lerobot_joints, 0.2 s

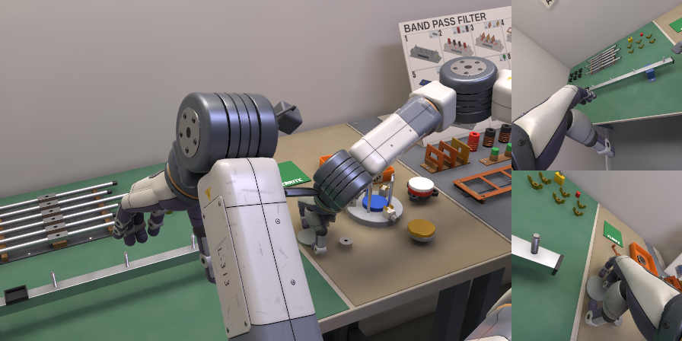R joints 87 -2 -102 85 -123 99 -57, 540 70 0, 1 -1 -100, 82 -57 1, 33, tips 15 14 109, 15 80 110, 6 44 74, -10 40 66, -22 39 59. L joints 22 78 17 115 80 -97 21, 438 445 241, 0 0 -100, -100 0 0, 96, tips 15 12 123, 21 -106 124, 4 -106 125, -13 -107 122, -28 -104 102. Torso joints 631. Base. Camera -7 771 665, 61 -62 -50, -72 -70 -1
{"right_j1.pos": 87.2, "right_j2.pos": -2.1, "right_j3.pos": -101.6, "right_j4.pos": 84.7, "right_j5.pos": -123.3, "right_j6.pos": 99.1, "right_j7.pos": -57.2, "right_grip.pos": 35, "right_thumb_x.pos": 15.1, "right_thumb_y.pos": 13.9, "right_thumb_z.pos": 109.3, "right_index_x.pos": 15.5, "right_index_y.pos": 80.3, "right_index_z.pos": 110.0, "right_middle_x.pos": 6.4, "right_middle_y.pos": 43.7, "right_middle_z.pos": 74.1, "right_ring_x.pos": -9.9, "right_ring_y.pos": 40.1, "right_ring_z.pos": 66.1, "right_little_x.pos": -21.7, "right_little_y.pos": 39.0, "right_little_z.pos": 59.1, "left_j1.pos": 22.1, "left_j2.pos": 77.8, "left_j3.pos": 17.3, "left_j4.pos": 115.4, "left_j5.pos": 80.3, "left_j6.pos": -96.8, "left_j7.pos": 21.5, "left_grip.pos": 100, "left_thumb_x.pos": 15.0, "left_thumb_y.pos": 12.0, "left_thumb_z.pos": 123.1, "left_index_x.pos": 21.1, "left_index_y.pos": -105.7, "left_index_z.pos": 124.2, "left_middle_x.pos": 4.0, "left_middle_y.pos": -106.2, "left_middle_z.pos": 125.3, "left_ring_x.pos": -12.5, "left_ring_y.pos": -106.9, "left_ring_z.pos": 121.5, "left_little_x.pos": -28.1, "left_little_y.pos": -104.4, "left_little_z.pos": 102.2, "t1.pos": 631.4, "forward.pos": 0.0, "left.pos": 0.0, "turn_left.pos": 0.0}

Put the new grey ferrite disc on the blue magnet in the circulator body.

{"right_j1.pos": 85.6, "right_j2.pos": -2.0, "right_j3.pos": -101.0, "right_j4.pos": 84.3, "right_j5.pos": -125.0, "right_j6.pos": 99.5, "right_j7.pos": -57.7, "right_grip.pos": 35, "right_thumb_x.pos": 15.0, "right_thumb_y.pos": 13.8, "right_thumb_z.pos": 109.2, "right_index_x.pos": 15.5, "right_index_y.pos": 80.5, "right_index_z.pos": 110.0, "right_middle_x.pos": 6.4, "right_middle_y.pos": 43.8, "right_middle_z.pos": 74.2, "right_ring_x.pos": -9.9, "right_ring_y.pos": 40.1, "right_ring_z.pos": 66.2, "right_little_x.pos": -21.3, "right_little_y.pos": 39.4, "right_little_z.pos": 59.2, "left_j1.pos": 21.5, "left_j2.pos": 77.2, "left_j3.pos": 17.8, "left_j4.pos": 115.6, "left_j5.pos": 79.7, "left_j6.pos": -97.0, "left_j7.pos": 21.3, "left_grip.pos": 100, "left_thumb_x.pos": 15.0, "left_thumb_y.pos": 12.0, "left_thumb_z.pos": 123.1, "left_index_x.pos": 21.1, "left_index_y.pos": -105.6, "left_index_z.pos": 124.2, "left_middle_x.pos": 3.9, "left_middle_y.pos": -106.2, "left_middle_z.pos": 125.3, "left_ring_x.pos": -12.6, "left_ring_y.pos": -106.9, "left_ring_z.pos": 121.5, "left_little_x.pos": -28.2, "left_little_y.pos": -104.4, "left_little_z.pos": 102.2, "t1.pos": 634.5, "forward.pos": -0.1, "left.pos": -0.1, "turn_left.pos": 0.0}
